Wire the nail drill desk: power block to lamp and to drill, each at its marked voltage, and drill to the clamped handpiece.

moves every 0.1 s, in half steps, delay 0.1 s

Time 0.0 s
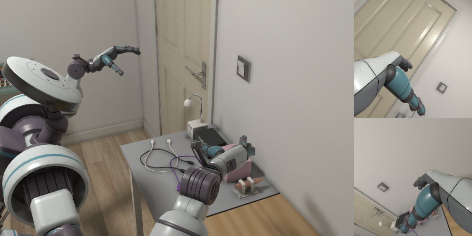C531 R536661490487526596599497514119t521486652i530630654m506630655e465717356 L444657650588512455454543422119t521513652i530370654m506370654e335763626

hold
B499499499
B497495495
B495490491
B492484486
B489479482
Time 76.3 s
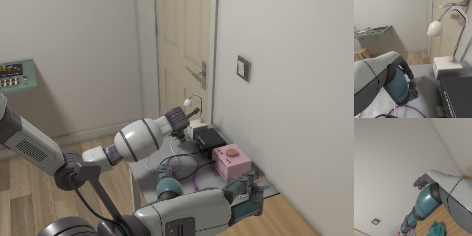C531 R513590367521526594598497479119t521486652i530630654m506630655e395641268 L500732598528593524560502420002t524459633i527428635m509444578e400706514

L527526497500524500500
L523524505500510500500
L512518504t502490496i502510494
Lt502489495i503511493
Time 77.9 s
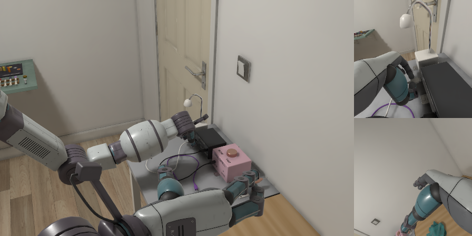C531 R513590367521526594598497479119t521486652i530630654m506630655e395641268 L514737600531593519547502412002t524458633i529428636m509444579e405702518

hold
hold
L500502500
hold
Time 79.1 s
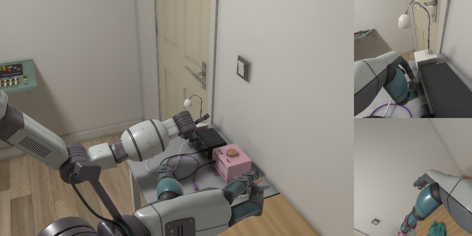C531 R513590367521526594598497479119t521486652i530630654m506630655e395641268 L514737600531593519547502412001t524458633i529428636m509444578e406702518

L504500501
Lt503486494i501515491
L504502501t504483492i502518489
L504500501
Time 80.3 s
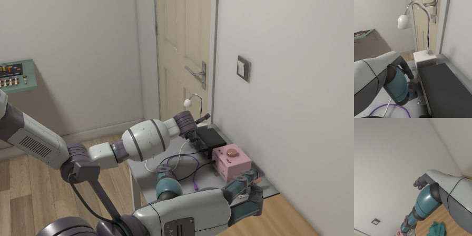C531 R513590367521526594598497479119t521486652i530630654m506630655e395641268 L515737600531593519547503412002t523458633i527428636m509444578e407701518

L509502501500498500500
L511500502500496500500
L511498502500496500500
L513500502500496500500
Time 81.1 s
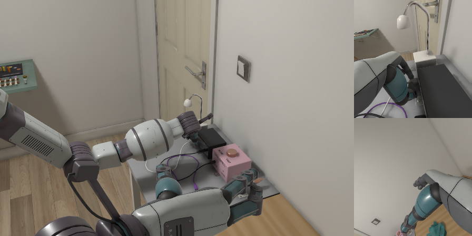C531 R512590367521526594598497479119t521486652i530630654m506630655e395641268 L517737601530593521551503414001t522458633i527427636m509444578e410699518

L516500503500496500500
L516500503
L513502502
L513502502
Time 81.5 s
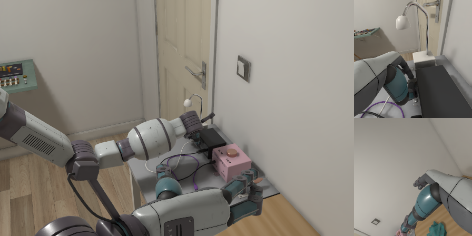C531 R513590367521526594598497479119t521486652i530630654m506630655e395641268 L518737601530593522554503416001t523457633i527427637m509444578e412697518

L513502502500500500500
L513504500
Li506526481
L510504499
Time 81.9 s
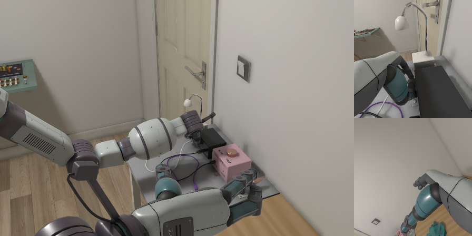C531 R512590367521526594598497479119t521486652i530630654m506630655e395641268 L519737601530593522554503416001t522457633i527427637m509444578e413697518

hold
hold
hold
Lt508476487
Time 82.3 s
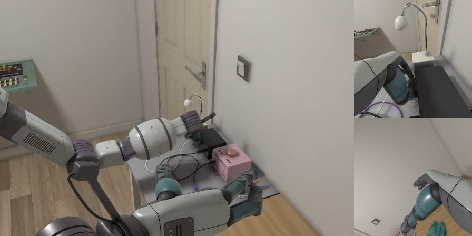C531 R512590367521526594598497479119t521486652i530630654m506630655e395641268 L519737601530593522554503416001t523457633i527427637m509444578e413697518

hold
Lt507477488i505525482
L506502498t503489495i502513492
L502502499t499500500i500501500
L499502498t500501500i500499500
hold
Lt500502500i500499500
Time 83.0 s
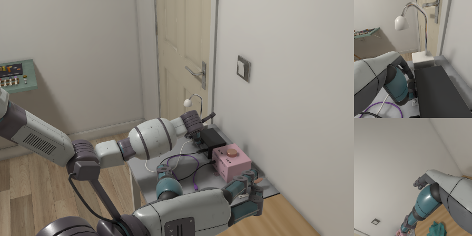C531 R513590367521526594598497479119t521486652i530630654m506630655e395641268 L519737601530593522553503415002t522458633i527426637m509444578e413697518

L500502500t500502500i500499500
L495492498t500506500i499495499m500500502
L485474495500498500500t501507500i499492498m500501507
L467462491499488498500t501505500i499494498m500502509
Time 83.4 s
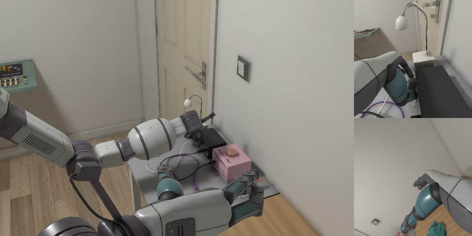C531 R513590367521526594598497479119t521486652i530630654m506630655e395641268 L517735601530593522554503416010t523463633i526420636m509445581e412698518

L444462486497472499500t501501500i499498499m500502509e490512489
L421476486496450499500i500501500m499500507
L407492489492430501500t501500500m499499505
L399506490490416501500
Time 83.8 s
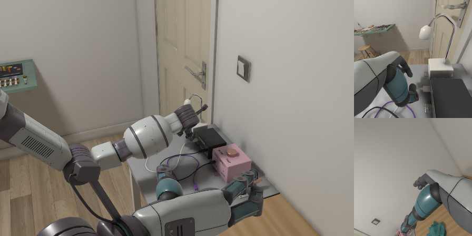C531 R513590367521526594598497479119t521486652i530630654m506630655e395641268 L502729598523593528578499438012t524464633i526418635m508446591e411700513

L395508493490412501500m500500502
L398508494492416501500e544478467
L405504496492420501500e568466442
L415510494491428503500e580454438
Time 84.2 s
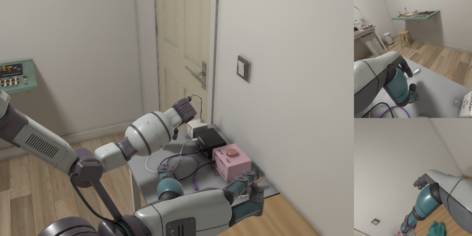C531 R513590368521526594598497479119t521486652i530630654m506630655e395641268 L480730598507595531600495493012t524465633i526419635m508446593e420696505

L432530501493444505500e557460469
L453544511495462504500e528474501
L474546518497478503500
L488536515
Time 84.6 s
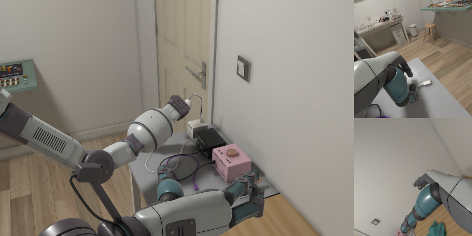C531 R513590367521526594598497479119t521486652i530630654m506630655e395641268 L469738599497596527597497523012t524465633i526419635m508446593e428690502

L496518508
hold
hold
hold
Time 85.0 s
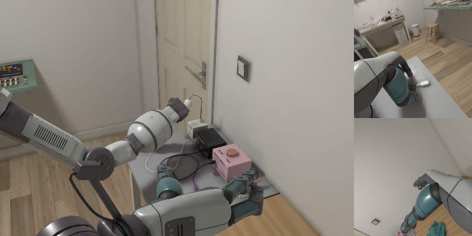C531 R513590367521526594598497479119t521486652i530630654m506630655e395641268 L468740600496596527597497524012t524465633i526419635m508446593e428690503

L503504514
L506508528500498500500
L506512536
L505516532
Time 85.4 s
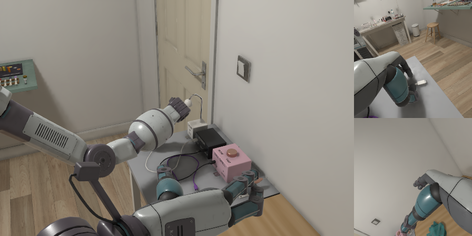C531 R513590367521526594598497479119t521486652i530630654m506630655e395641268 L469742604496596527597498524012t524465633i526419635m508446593e429688508

L501518521
L501516510502500499500
L501514502
L500512500
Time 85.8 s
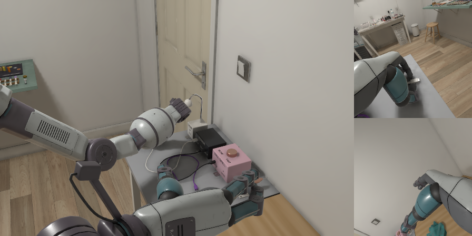C531 R513590367521526594598497479119t521486652i530630654m506630655e395641268 L470745607495596528597498525012t524465633i526419635m508446593e429687511

L500508500
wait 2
Lt500499501i500501501
Lt500496501i500504501
Lt500496500
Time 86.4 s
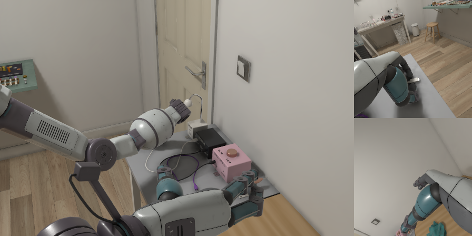C531 R513590367521526594598497479119t521486652i530630654m506630655e395641268 L469746607495596528597498525010t524464633i526420635m508446593e429687511

L500506500t500496500i500505500
Li501505500
hold
Lt500498500i501504500
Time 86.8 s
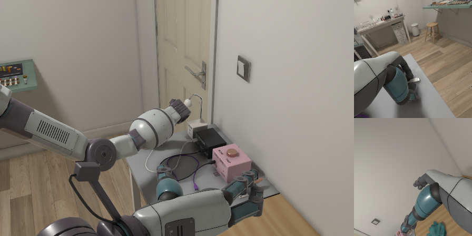C531 R513590367521526594598497479119t521486652i530630654m506630655e395641268 L469746607496596528597497525003t525460633i527426635m508446593e429687511

Lt499497500i500504500
Li500504501
Lt500500499i500501500
Lt501496498i501504498m500500497
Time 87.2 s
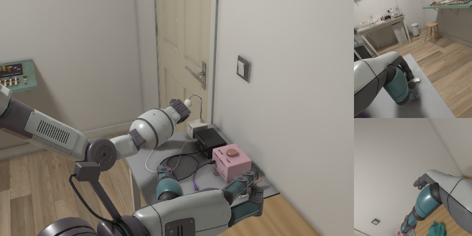C531 R513590367521526594598497479119t521486652i530630654m506630655e395641268 L469746607496596528597497525001t524458633i527429636m508446593e429687511

L502506499t501491496i501508495m500501496
Lt501490496i501509495
Lt501489496i502510495m500500496
Lm500500496
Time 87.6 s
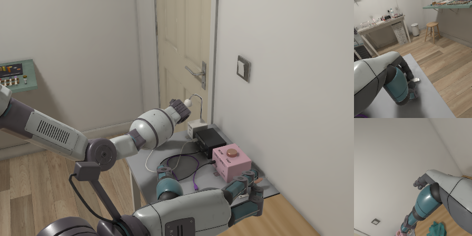C531 R513590367521526594598497479119t521486652i530630654m506630655e395641268 L469746607495596528597497525000t524458632i527429634m508447589e429687511

Lm500500496
Li502511495m500500496
hold
Lm501500496
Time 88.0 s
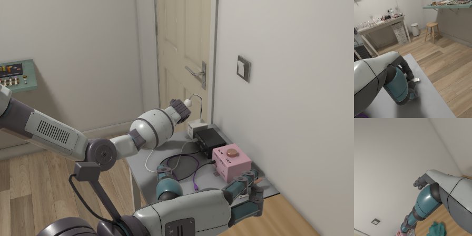C531 R513590367521526594598497479119t521486652i530630654m506630655e395641268 L469746607496596528597497525000t524457632i528429635m508446583e429687511

L500500500
L500494500m500499497
L500488500t501491496i501509495
L500482500t500495498i500506497m500499498
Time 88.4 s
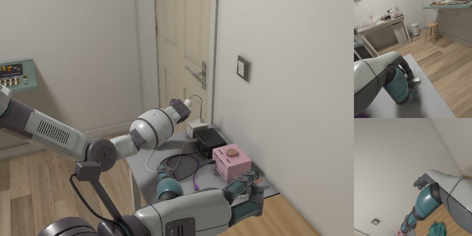C531 R513590368521526594598497479119t521486652i530630654m506630655e395641268 L469745607496596528597497524000t524457633i528429635m509446580e429687511

L500478500t500496499i500505498m500498498
L500478500i501505497m500499499
L500476500
L500476500t501496498
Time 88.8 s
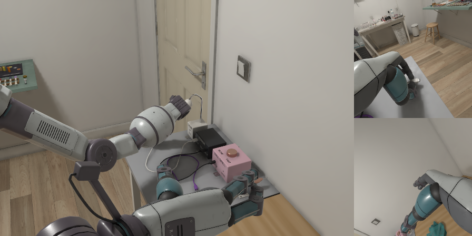C531 R513590367521526594598497479119t521486652i530630654m506630655e395641268 L470740607496596528597497524000t524458633i527429635m509444578e429687510

L500484500
hold
hold
hold
L505482502500504500500
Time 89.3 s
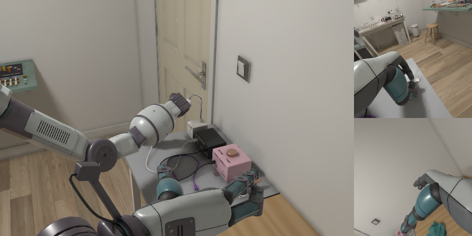C531 R513590367521526594598497479119t521486652i530630654m506630655e395641268 L470738607496596528597497524001t524458633i527429635m509444578e430686510

L514462503498512501500
L524456506499530503500
L531468510501550504500
L536488511501564504500t501495498i501505497
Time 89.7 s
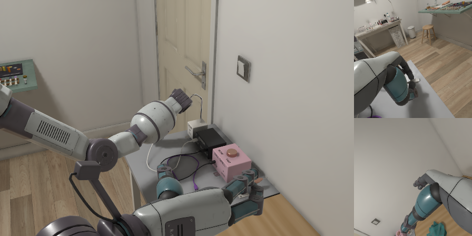C531 R513590367521526594598497479119t521486652i530630654m506630655e395641268 L473731608499596527600498509001t524458633i527429635m509444578e429688509

L539500514501572502500t501493497i501506496
L539506514503576501500t501492497i501508496
L539508514503578501500t501491496i501509495
L539508514503578503500t502490496i502510495
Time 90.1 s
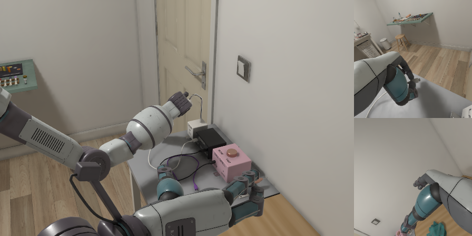C531 R513590367521526594598497479119t521486652i530630654m506630655e395641268 L482731611511596525591500459000t524458633i527429635m509444578e419697506

L539508514503576501500t502489495i502511494
L537512514504566501500e429538532
L535516515504554499500t502487495i503512494e423530559
L531526515501534497500e445514560
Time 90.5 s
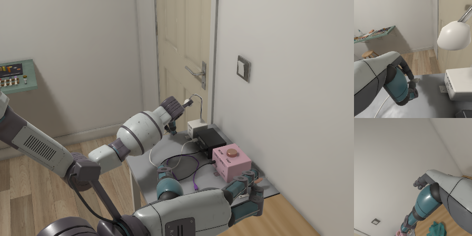C531 R513590367521526594598497479119t521486652i530630654m506630655e395641268 L489732613519596519563503423000t525458633i527430635m509444578e410702509

L526528512499516498500e477500538
L515520505
hold
Lt501490495i500511493
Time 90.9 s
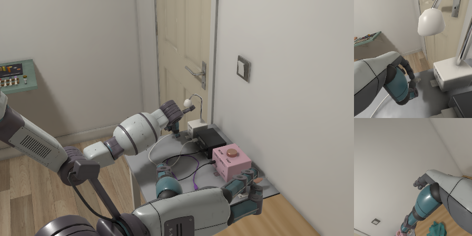C531 R513590368521526594598497479119t521486652i530630654m506630655e395641268 L495737616521596516550503414000t525457633i530430636m509444578e403703517

L500500500499500498500t500494497i498508495
Lt500496498i498506496
Lt501495498
L500500500i501506497
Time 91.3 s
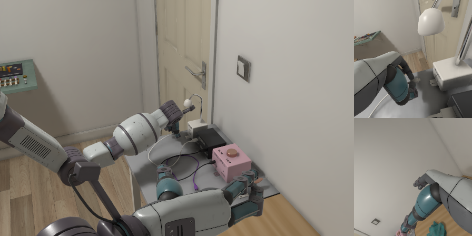C531 R513590367521526594598497479119t521486652i530630654m506630655e395641268 L495737616522596516551503414000t525458633i527430636m509444578e403703517

hold
L514498503
L531498510499500498500
L541496513
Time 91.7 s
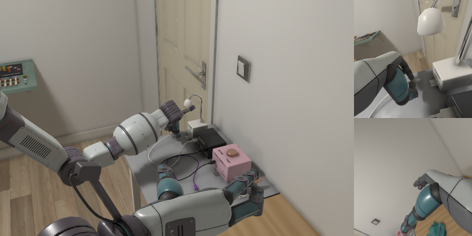C531 R513590367521526594598497479119t521486652i530630654m506630655e395641268 L497737616522596516550502414000t525458634i527430636m509444578e406702518

L539500514
L534500511
L527498511
L515498507
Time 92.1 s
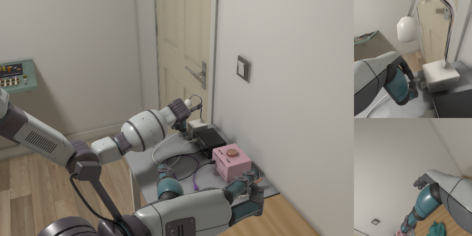C531 R513590367521526594598497479119t521486652i530630654m506630655e395641268 L505737619522596515551502414000t525458634i527430636m509444578e412696521

hold
hold
hold
L504500499502502499500
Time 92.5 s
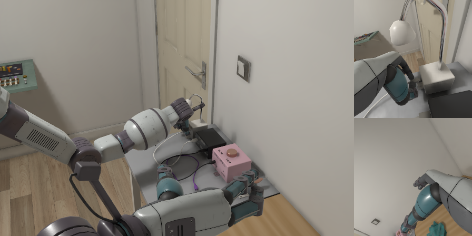C531 R513590367521526594598497479119t521486652i530630654m506630655e395641268 L506737619523596515551502414000t525458634i527430636m509444578e413696521

L506500498
L506500498
hold
L503502501
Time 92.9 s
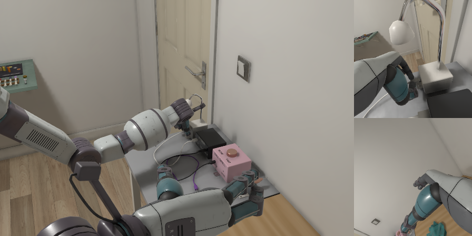C531 R513590367521526594598497479119t521486652i530630654m506630655e395641268 L507736619523596516550503413000t525458634i527430636m509444578e413696521

hold
L503500501
L503498501
L503500501
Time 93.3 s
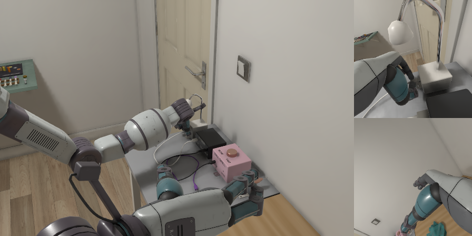C531 R513590367521526594598497479119t521486652i530630654m506630655e395641268 L507737619523596516550503413000t525458634i527430636m509444578e414695521

L503502503i501507496
Lt501492497i502508496
L504500501t501491496i502509495
Lt502490495i502510494
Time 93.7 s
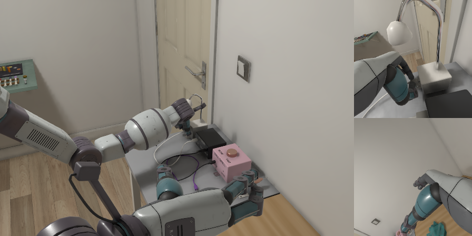C531 R513590367521526594598497479119t521486652i530630654m506630655e395641268 L508737620523596516550503413000t524457634i527430635m509444578e414695521

L504500501t502489495i502511494
Lt502488494i502512493
hold
hold
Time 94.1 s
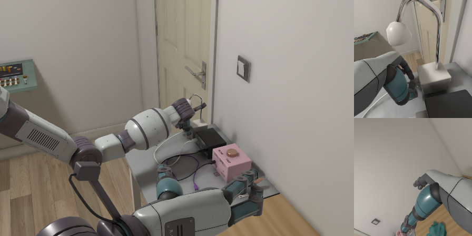C531 R513590367521526594598497479119t521486652i530630654m506630655e395641268 L508736620523596516550503413000t524457633i527430635m509444578e414695521

hold
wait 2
L502502499
L499504498
L500506500
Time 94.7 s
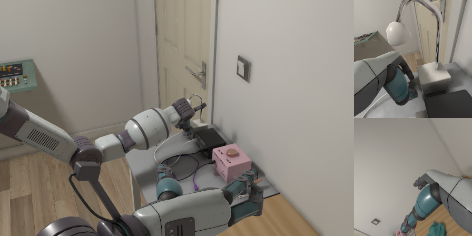C531 R513590367521526594598497479119t521486652i530630654m506630655e395641268 L508737620523596516550503413000t524457633i527430635m509444578e414695521

Lt502489495i502511494
L503502501t502493497i502507496
L504500501t502494497
L507500502t502493497i502508496
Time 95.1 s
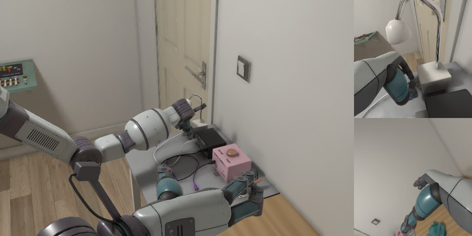C531 R513590367521526594598497479119t521486652i530630654m506630655e395641268 L508737620523596516550503413000t524457633i528430635m509444578e414695521

Lt502491496i501509495
Lt502490496i501510495
Lt502489495i501511494
Lt502487494i502512494
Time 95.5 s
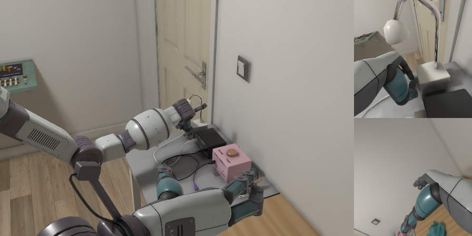C531 R513590367521526594598497479119t521486652i530630654m506630655e395641268 L508737620523596516550503413000t524458634i527430635m509444578e414695522

hold
L500498500
L485496493t503487493
L467494484t503489494i502510494
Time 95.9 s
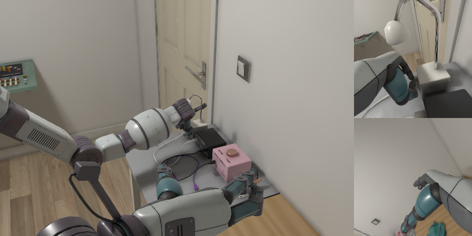C531 R513590367521526594598497479119t521486652i530630654m506630655e395641268 L508737619523596516550503413000t524458634i527430636m509444578e414695521

L448494478t502492496i501506496
L439492477499498498500t501491496i501507496
L441508485495494498500t501490495i502508495
L453528493490490497500t501489494i502510495
